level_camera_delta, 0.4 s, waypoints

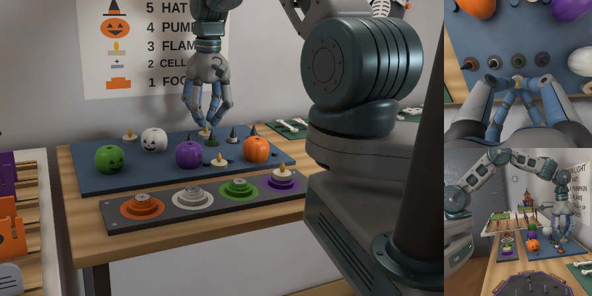R -26 318 954, 0 100 0, -90 0 43, 21, tips 0 -20 158, 19 0 158, 0 20 158, -20 0 158. Camera 377, 2 38 92, 100 -4 0

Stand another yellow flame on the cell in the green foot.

R500519500500500500501t500500499i500500500m500501500r499500500
